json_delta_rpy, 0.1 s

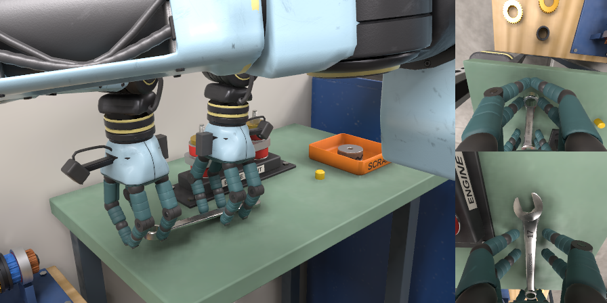R 387 101 18, -1 11 -99, -100 -5 0, 33, tips 18 -25 130, 19 24 131, -19 25 131, -19 -25 131. L 380 244 36, 0 0 -100, 100 10 0, 0, tips 19 5 129, 19 -6 129, -19 -18 131, -19 18 131. Base. Camera -119 495 346, 73 -59 -35, -64 -77 -4

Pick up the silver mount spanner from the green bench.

{"right": {"grip": 0.23}, "left": {"thumb": {"thumb_x": 0.0, "thumb_y": 5.5, "thumb_z": 3.9}, "index": {"index_x": 0.0, "index_y": -8.4, "index_z": 6.0}, "middle": {"middle_x": 0.0, "middle_y": -8.8, "middle_z": 5.7}, "ring": {"ring_x": 0.0, "ring_y": 9.5, "ring_z": 5.7}}}
